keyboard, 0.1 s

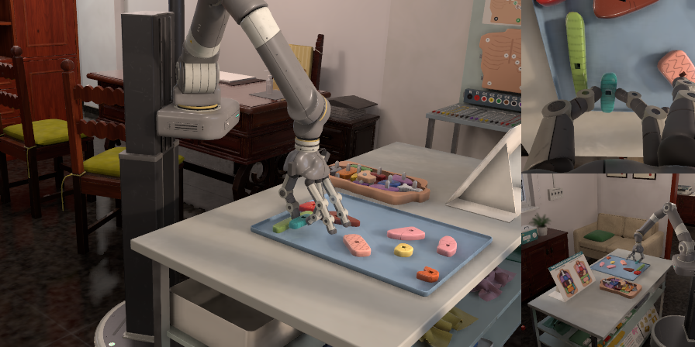R 129 569 1412, 0 100 0, 76 0 -65, 22, tips 0 -23 176, 30 112 167, 0 22 178, -30 110 168. Base. Camera 1450, 1 31 95, 100 -4 0

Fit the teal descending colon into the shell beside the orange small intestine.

> d8 r10 w22 q4 x15 index 0 -2 2 ring 0 -3 2
